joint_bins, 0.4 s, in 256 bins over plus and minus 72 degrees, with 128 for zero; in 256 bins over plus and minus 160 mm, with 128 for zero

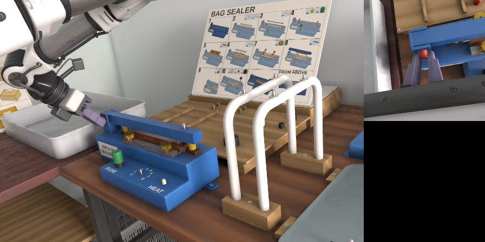R joints 16 102 -111 137 -127 94 132, 596 221 75, 64 -8 -77, -11 -99 1, 13. Torso joints 661. Base. Camera 113 -474 328, 71 62 -33, 60 -78 -15

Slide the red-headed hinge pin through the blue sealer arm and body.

128 128 128 128 128 127 127 70 128 128 128 128
